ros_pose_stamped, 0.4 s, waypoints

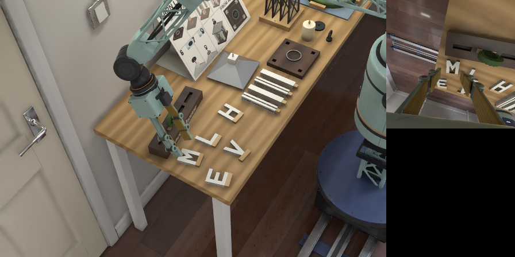R 532 634 863, -46 0 -89, 17 -98 -9, 66. Base. Camera -193 1442 2334, 39 -47 -79, -83 -56 -7
pose: {position: {x: 0.5319, y: 0.6337, z: 0.8631}, orientation: {x: -0.967, y: -0.095, z: 0.235, w: 0.023}}
gripper: {position: 0.0665}
base: {forward: 0.0000, left: 0.0000, turn_left: 0.000}

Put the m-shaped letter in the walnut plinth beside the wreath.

pose: {position: {x: 0.5306, y: 0.6351, z: 0.8555}, orientation: {x: -0.950, y: -0.115, z: 0.288, w: -0.036}}
base: {forward: 0.0000, left: 0.0001, turn_left: 0.000}
